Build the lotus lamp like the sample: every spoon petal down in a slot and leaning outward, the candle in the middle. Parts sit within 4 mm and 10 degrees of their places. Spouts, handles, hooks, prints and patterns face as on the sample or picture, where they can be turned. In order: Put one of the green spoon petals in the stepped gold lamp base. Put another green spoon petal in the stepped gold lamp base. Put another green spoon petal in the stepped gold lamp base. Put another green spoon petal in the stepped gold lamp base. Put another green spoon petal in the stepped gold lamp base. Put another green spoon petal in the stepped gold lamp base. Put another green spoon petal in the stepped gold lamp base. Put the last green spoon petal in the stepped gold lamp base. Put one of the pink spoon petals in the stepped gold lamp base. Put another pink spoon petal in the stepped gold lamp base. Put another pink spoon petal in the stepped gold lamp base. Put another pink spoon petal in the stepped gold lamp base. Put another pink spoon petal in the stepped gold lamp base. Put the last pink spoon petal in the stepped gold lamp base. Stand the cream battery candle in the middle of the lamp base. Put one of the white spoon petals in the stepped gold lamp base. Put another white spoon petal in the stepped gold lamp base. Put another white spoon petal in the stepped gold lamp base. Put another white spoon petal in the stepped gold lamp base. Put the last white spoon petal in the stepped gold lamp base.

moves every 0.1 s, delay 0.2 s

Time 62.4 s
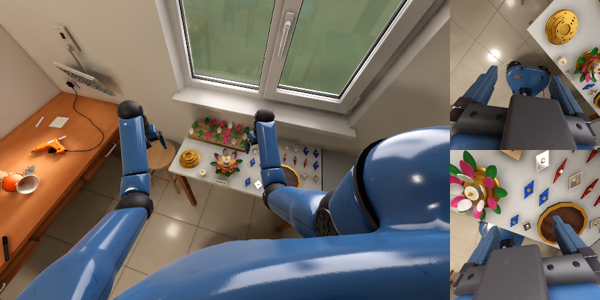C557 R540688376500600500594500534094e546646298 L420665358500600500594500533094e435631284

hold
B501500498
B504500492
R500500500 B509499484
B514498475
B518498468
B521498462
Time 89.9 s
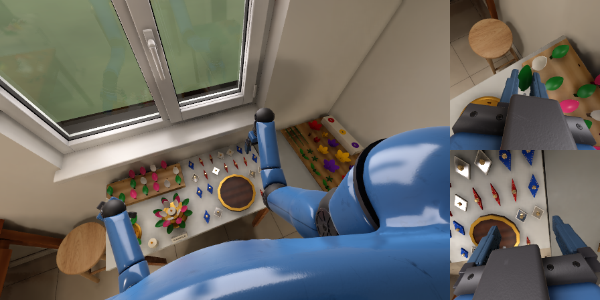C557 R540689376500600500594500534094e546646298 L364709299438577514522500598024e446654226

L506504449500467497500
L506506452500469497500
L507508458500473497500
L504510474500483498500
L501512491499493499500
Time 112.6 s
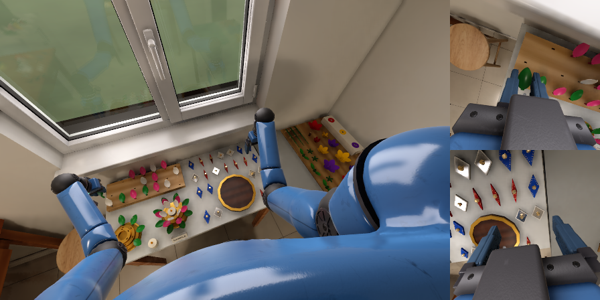C557 R540689376500600500594500534094e546646298 L356700316483596523580500559024e426649245

L520507443501470501500
L518514449501473501500
L512526466501482501500
L505536484500492501500
L501532495500497500500
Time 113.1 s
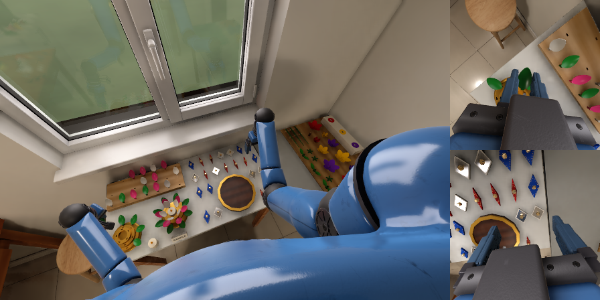C557 R540689376500600500594500534094e545646298 L367704287471595514539499592024e445654227

L500521499
L500510500
hold
hold
hold
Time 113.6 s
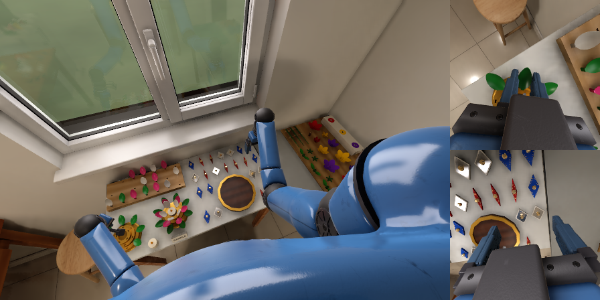C557 R540689376500600500594500534094e546646298 L367717285470595512535499594024e446654226

hold
L500505500499500500500
L500509500499500501500
L500510500
L501509500
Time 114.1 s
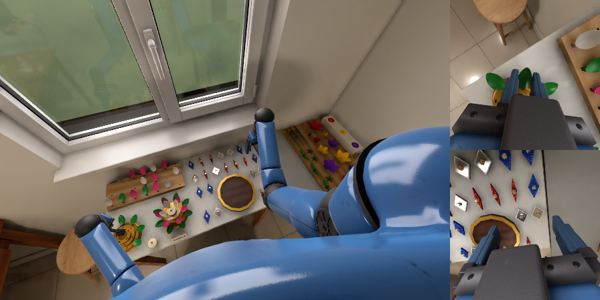C557 R540689376500600500594500534094e546646298 L367717285470595512535499594024e445654226

L501508500
L500507500
L500505500
hold
hold
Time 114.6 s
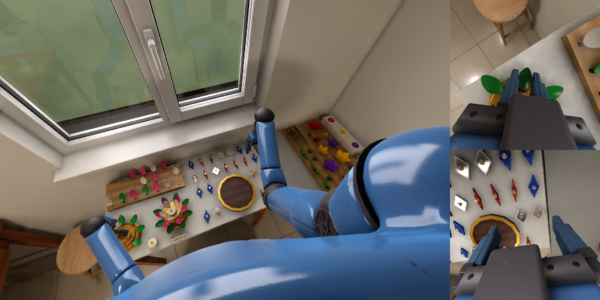C557 R540689376500600500594500534094e546646298 L368723285469594512535500594024e445654226

L500500500500500500513
hold
hold
hold
hold
hold
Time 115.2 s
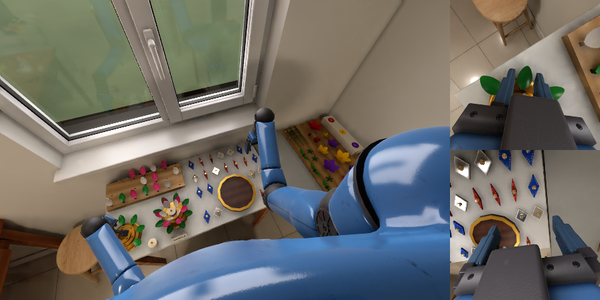C557 R540689376500600500594500534094e546646298 L368723285469594512535500594037e445654226

L500498500
L500489501500501500500
L501480506499504498500
L502476522497514495500
L502476539495524492500
L503484548493530490500
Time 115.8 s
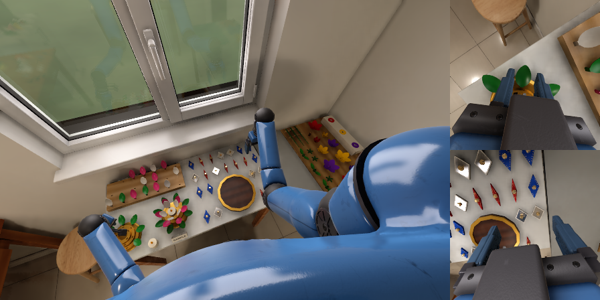C557 R540689376500600500594500534094e545646298 L368717287472595512540500592037e442654229

L503491552492533490500
L502495551490534491500
L502496547490532492500
L502498535492524495500
L501500521495515497500
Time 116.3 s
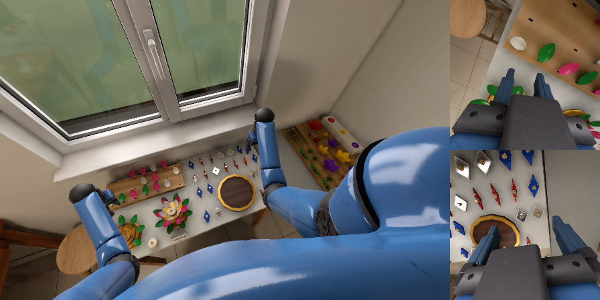C557 R540689376500600500594500534094e546646298 L369711314495600506585501553037e423646253

L501501510498508499500
hold
hold
hold
L500507500
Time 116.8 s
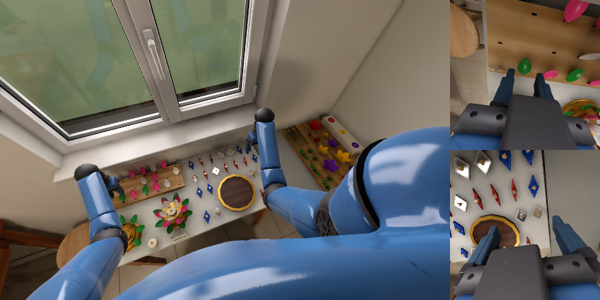C557 R540689376500600500594500534094e546646298 L369711323500600500594500534037e419642260

L500514500
L500519500499500500500
L500521499499500501497
L500519500
L500514500
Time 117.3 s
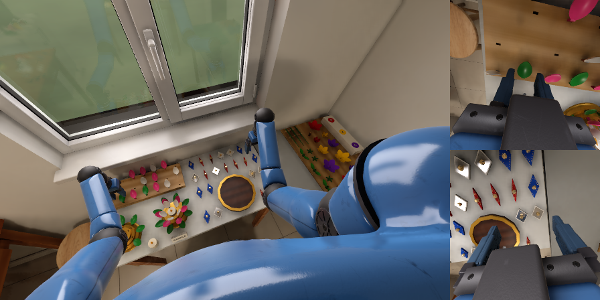C557 R540689376500600500594500534094e546646298 L369718322500600499594500534037e418641262

L500507499
L500502499500500500497
hold
L500499500500499500497
hold
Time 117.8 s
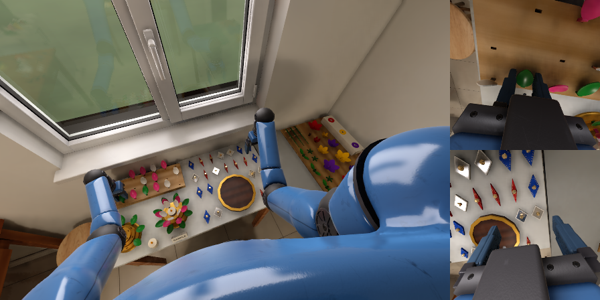C557 R540689376500600500594500534094e546646298 L369723322499600499594501534031e417640263

L500499500500500500497
hold
L500500500500500500497
hold
hold
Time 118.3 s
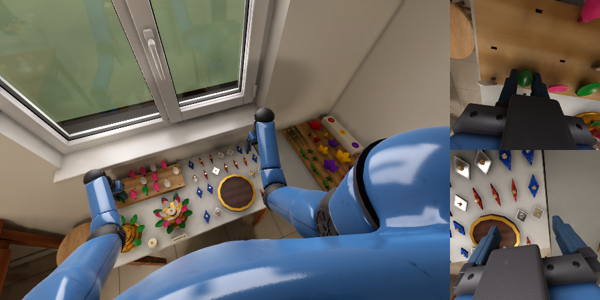C557 R540689376500600500594500534094e546646298 L369723322499600499594501535026e417640263

L500497500500500500497
L500495501
L500491501
L500485500
L501475496500495500500
L502468490501489500500
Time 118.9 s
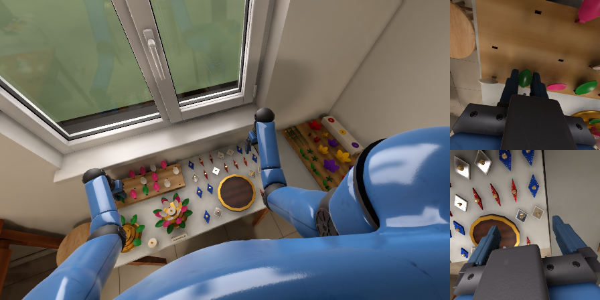C557 R540689376500600500594500534094e546646298 L369720323499600499594501535024e418641262

L503474480501479500500
L504485472501469500500
L504494469501465500500
L505498469500464500500
L505500468500464500500
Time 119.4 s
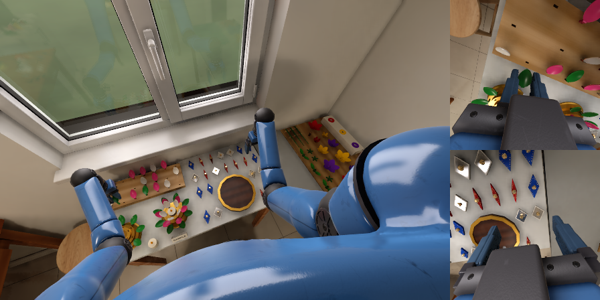C557 R540689376500600500594500534094e545646298 L371708315499600500578501562024e423646253

L504501469501465501500
L504501469501465501500
L505500469500465500500
L505500468500465500500
L505500469500465501500
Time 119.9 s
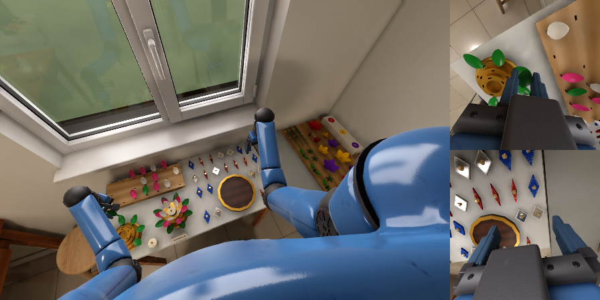C557 R540689376500600500594500534094e546646298 L373708296498600501515500599024e433652238

L505500469500465501500
L504500469500465501500
L505500469499465501500
L505500469499465501500
L505501468499465501500
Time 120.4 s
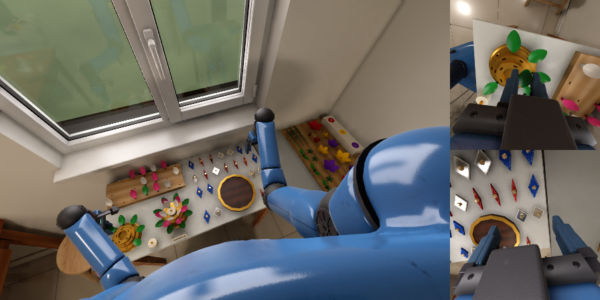C557 R540689376500600500594500534094e546646298 L376707280496600499455499589024e440654230

L505503469499466501500
L504512474499471501500
L503522481500478500500
L502522490500488500500
L500516497
